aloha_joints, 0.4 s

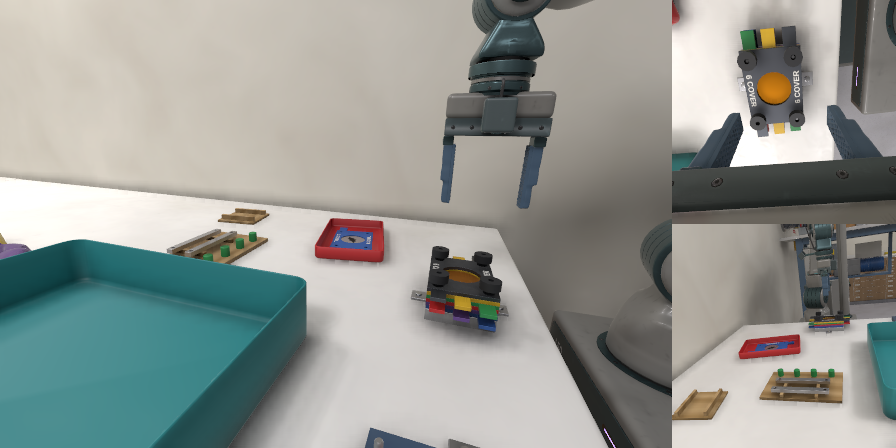R joints 17 -13 27 120 6 73 98, 352 78 157, -1 0 -100, -100 3 1, 80. Torso joints 375. Base. Camera 416 521 231, 28 -92 -28, -96 -29 2
[0.301, -0.232, 0.465, 2.095, 0.112, 1.268, 1.718, 0.73, 0.375, 0.000, 0.000, 0.000]

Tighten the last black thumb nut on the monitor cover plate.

done
